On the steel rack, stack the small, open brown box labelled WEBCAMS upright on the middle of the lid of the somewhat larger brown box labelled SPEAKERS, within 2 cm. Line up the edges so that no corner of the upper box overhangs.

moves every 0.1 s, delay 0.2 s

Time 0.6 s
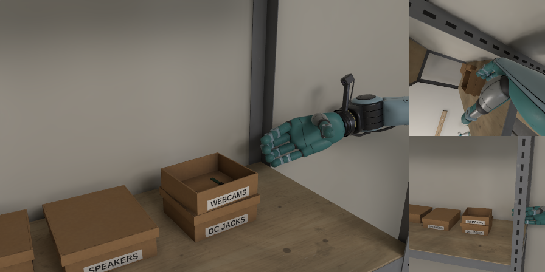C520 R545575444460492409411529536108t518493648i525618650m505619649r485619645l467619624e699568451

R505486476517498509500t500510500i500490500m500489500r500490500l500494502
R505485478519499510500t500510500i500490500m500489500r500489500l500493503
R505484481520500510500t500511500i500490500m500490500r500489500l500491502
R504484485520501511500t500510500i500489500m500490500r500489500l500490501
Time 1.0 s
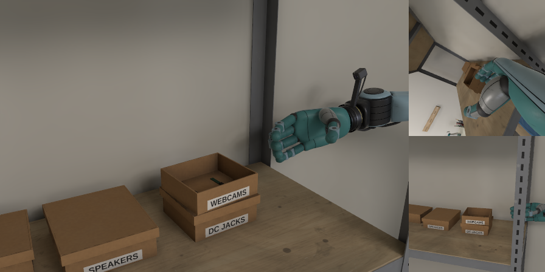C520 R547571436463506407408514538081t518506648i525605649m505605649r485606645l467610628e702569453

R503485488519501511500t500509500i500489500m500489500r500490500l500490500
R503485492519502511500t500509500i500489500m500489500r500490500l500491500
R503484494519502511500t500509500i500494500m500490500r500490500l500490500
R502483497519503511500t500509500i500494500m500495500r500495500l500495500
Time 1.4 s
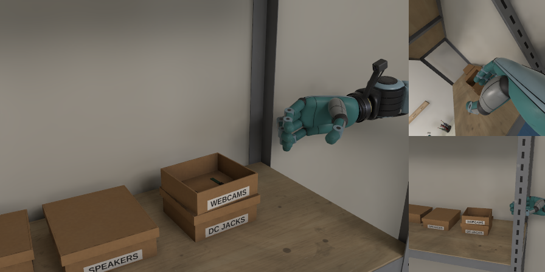C520 R548567431460523411408492539055t518518648i525591649m505591649r485592645l467597630e706569455

R501483498519503511500t500503500i500496500m500497500r500496500l500496500
R501483500519503511500t500499500i500499500m500499500l500496500
R501484501519504511500t500504499i500497499m500497499l500496500
R501484502519504511500t500502500i500499500m500499500l500499500
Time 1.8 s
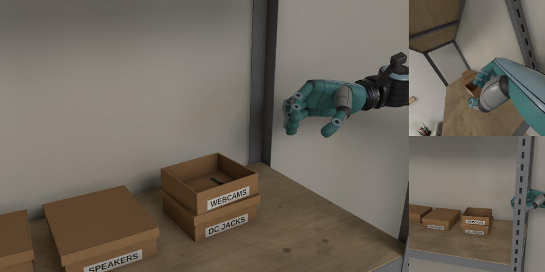C520 R548561430453538420412470537039t518527648i525583649m505584649r485584645l467589630e708569456

R500484503520504510500t500503500i500498500l500499500
R499484504520503510500t500501500i500501500
R499484504520503510500t500501500
R499484504520503509500t500499500i500501500
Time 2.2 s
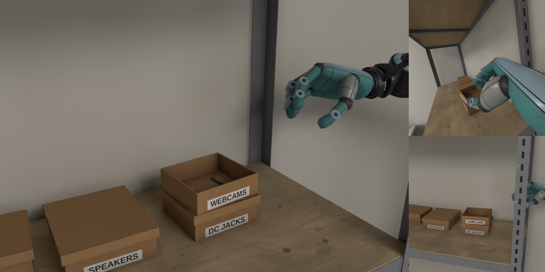C520 R548556431444550434419450531036t518529648i525582649m505582649r485583645l467586630e710570458

R498485504520503509500t500499500
R497485504520503509500
R496486504520503508500
R495487503521502507500
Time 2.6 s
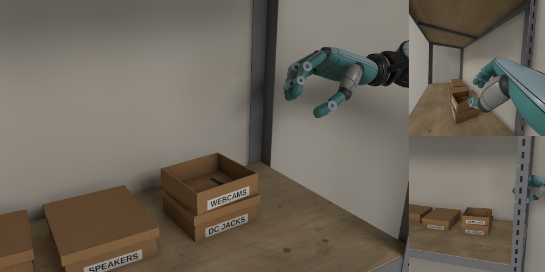C520 R547551434435557450427435519037t518529648i525583649m505583649r485583645l467586630e710569459

R494488502521502507500
R494489501521501507500
R493491501521501506500
R491493500522501505500
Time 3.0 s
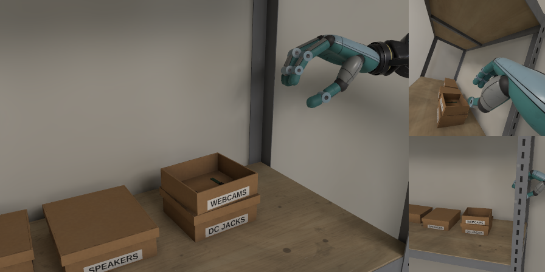C520 R545546436428562470434424500037t518528648i525583649m505583649r485583645l467586630e708568461

R490494499522501504500
R489497497522500503500
R488499497522500502500
R487502496522499501500
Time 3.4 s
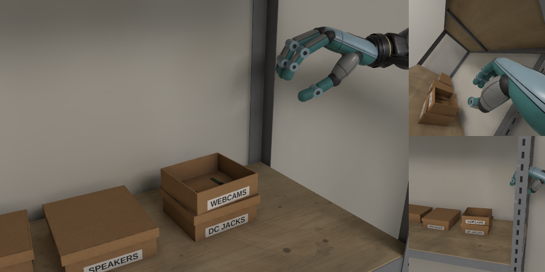C520 R541544437425564486438424482037t518528648i525583649m505583649r485583645l467586630e705567462

R485504495522499500500
R483507494522499499500
R482510494522500498500
R482513493522500497500
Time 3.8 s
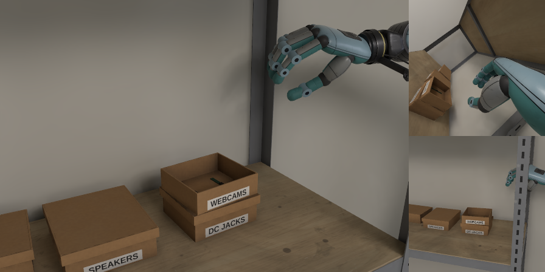C520 R536545436424565503439431461037t518528648i525583649m505583649r485583645l467586630e699565463

R481515492522500496500
R480517491522500495500
R479520491521501494500
R479522489521502494500
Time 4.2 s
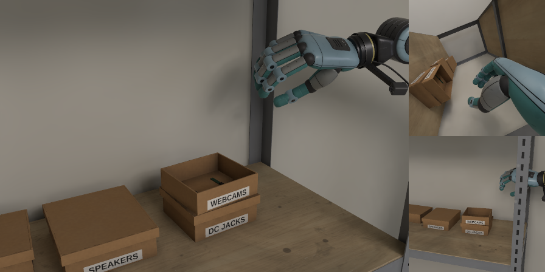C520 R530550434427565522436447444037t518528648i525583649m505583649r485583645l467586630e691564463

R480524488521502493500
R481524485520502493500
R482525483518502494500
R485524479515501495500
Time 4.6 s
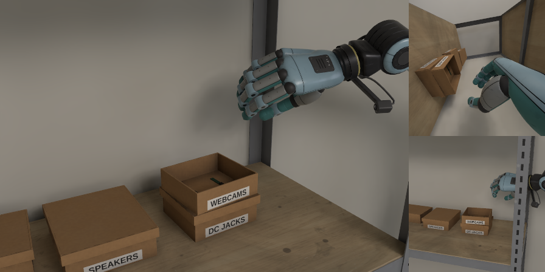C520 R522558431433562540432469434037t518528648i525583649m505583649r485583645l467586630e680563462

R488524477512500495500
R492520477509498496500
R495515480505497498500
R498509487
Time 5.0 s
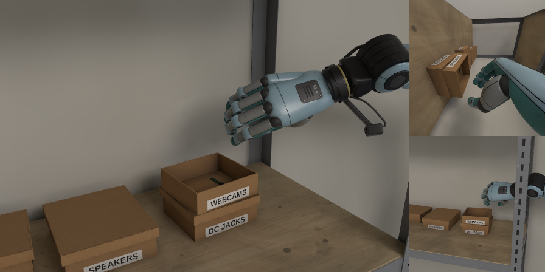C520 R517566424437558552429486431037t518528648i525583649m505583649r485583645l467586630e671563459

R500504493501498500500
hold
hold
hold
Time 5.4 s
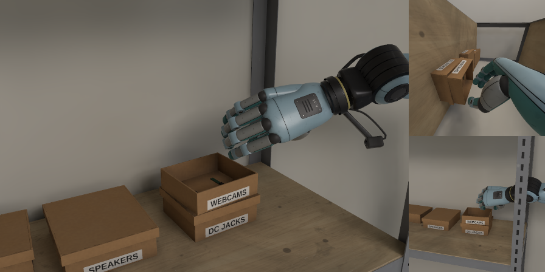C520 R516569420437557552431490428037t518528648i525583649m505583649r485583645l467586630e668563457

R500501501t500501500
R498504503t500504500i500496500m500496500r500496500l500496500
R495508506t500505500i500495500m500495500r500495500l500495500
R492513509t500505500i500495500m500495500r500495500l500495500
R491518512t500505500i500495500m500495500r500495500l500495500
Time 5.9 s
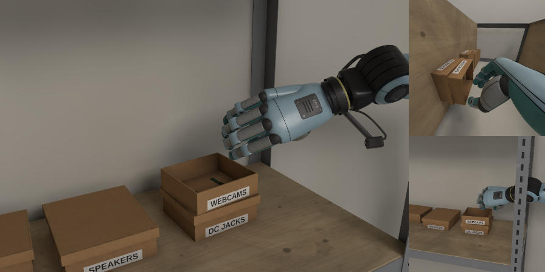C520 R516570420436557552432490428034t518530648i525582649m505582649r485582645l467585630e668563457

R491521512t500504500i500495500m500495500r500495500l500495500
R491521511t500504500i500495500m500495500r500495500l500494500
R493519508t500504500i500495500m500495500r500495500l500494500
R494517507t500504500i500495500m500495500r500495500l500494500
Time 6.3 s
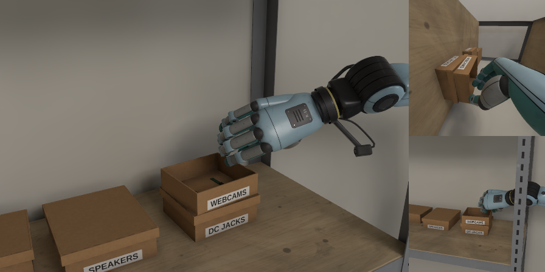C520 R513575424436557552432490428021t518536648i525575649m505575649r485575645l467578630e668563458

R496512504t500504500i500495500m500495500r500495500l501494500
R497509503t500505500i500495500m500495500r500495500l501494500
R499505502t499505500i500494500m500495500r500495500l500494500
R500502501t499505500i500494500m500495500r500495500
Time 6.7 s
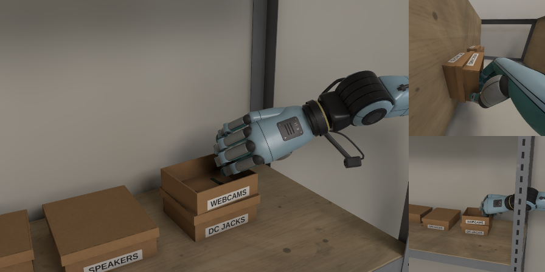C520 R511582426436557552432490428010t518541648i525569649m505568649r485569645l467570630e668564458

Rt500505500i500495500m500496500r500496500
Rt501503499i500497499m500499499r500496500l500498500
Rt501510496i500495497m500498498r500495500l500496500
Rt502516494i499492496m500496497
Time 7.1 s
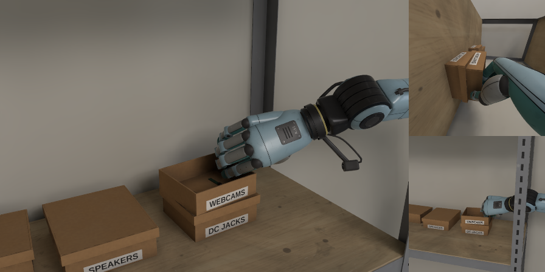C520 R511583427436557552432490428001t518545649i525563650m505563650r485563645l467564630e668564458

Rt502517493i499491496
Rt502516494m500495497
R500499500
R499495499
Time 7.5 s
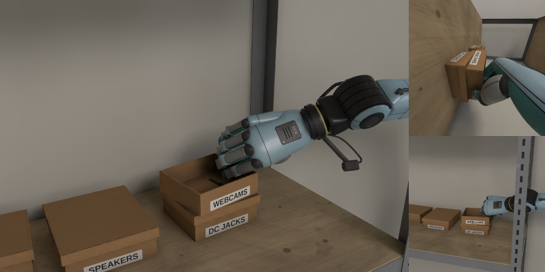C520 R511583427436557552432490428000t518547647i525563649m505564649r485558645l467560630e668564458

R497490498i499490496m501495498
R492484496
R485482493
R475482488500501500500
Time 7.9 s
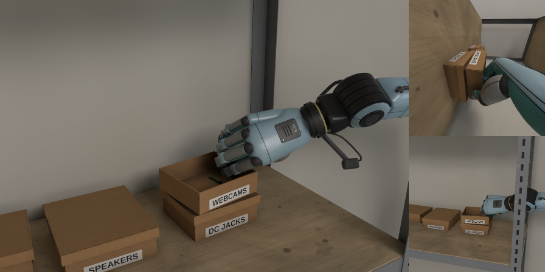C520 R510581427436557552432490428000t518547647i525563649m505564649r485558645l467560630e666563457

R467483483500503500500
R458486479499505501500
R452489476499506501500
R449493475499507502500
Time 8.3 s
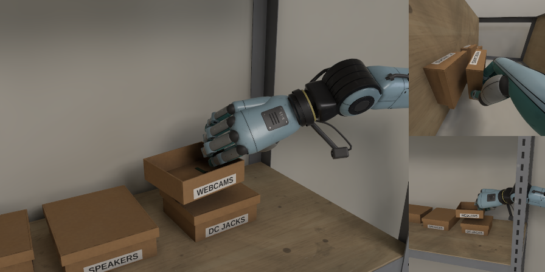C520 R503575423437557553430490429000t518547647i525563649m505564649r485558645l467560630e658564454

R450497475500507502500
R454500477500507502500
R458502479500506502500
R463505482500505502500
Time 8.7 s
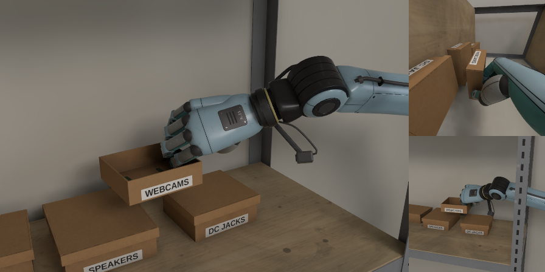C520 R485572415442558557425488435000t518547647i525563649m505564649r485558645l467560630e636569444

R468506484499504502500
R475508488
R480509490500502501500
R487509494
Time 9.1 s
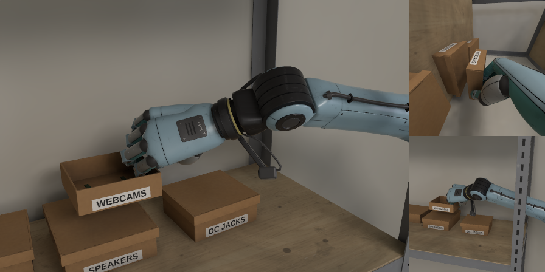C520 R471573408445557561421487441000t518547647i525563649m505564649r485558645l467560630e619577435

R492508496
R497505499
hold
hold
